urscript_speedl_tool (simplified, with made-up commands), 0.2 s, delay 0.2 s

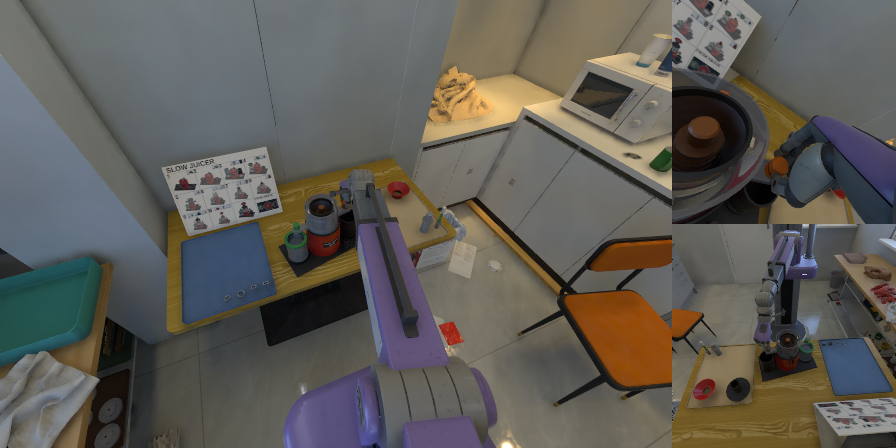R 37 743 760, -1 100 2, -21 -2 98, 18, tips 14 31 122, 25 64 123, 6 64 123, -8 29 64, -17 31 56. Base. Head -20 49. Camera 1672, 0 75 66, 100 0 0

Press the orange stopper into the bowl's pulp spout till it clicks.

speedl(in_tool([0.014, -0.006, 0.017, 0.00, 0.00, 0.00]), a=5)
rq_move(248)
set_thumb([0.005, 0.036, -0.030])
set_index([-0.002, -0.025, -0.011])
set_middle([0.000, -0.016, -0.008])
set_ring([0.000, 0.000, 0.000])
set_little([0.000, 0.000, 0.000])
set_base([0.000, 0.000, 0.00])
set_head([0.00, 0.00])
